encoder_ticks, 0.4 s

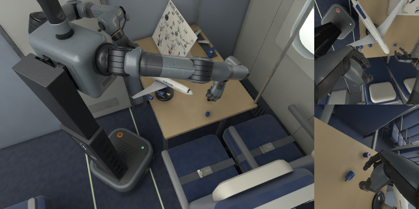R joints 49 80 -92 59 -60 80 -50, 420 -498 933, 16 48 -86, -91 -28 -32, 21, tips 17 21 124, 26 72 125, 6 44 75, -13 40 66. L joints 62 34 -59 128 -106 62 9, 260 -182 1216, -5 -98 -17, 7 -17 98, 20, tips 17 -29 124, 25 -65 125, 6 -64 125, -13 -40 66. Torso joints 815. Base. Camera -320 -660 1939, 44 33 -84, 52 -85 -6
2609,2960,1003,2715,1369,2959,1475,21,17,21,124,26,72,125,6,44,75,-13,40,66,2752,2435,1373,3505,843,2757,2154,20,17,-29,124,25,-65,125,6,-64,125,-13,-40,66,815,0,0,2048

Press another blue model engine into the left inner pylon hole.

2516,2975,1043,2681,1568,2969,1598,20,17,21,124,25,71,125,6,44,75,-13,40,66,2791,2437,1430,3374,940,2774,2009,19,17,-29,124,25,-65,125,6,-64,125,-13,-40,67,814,0,0,2048
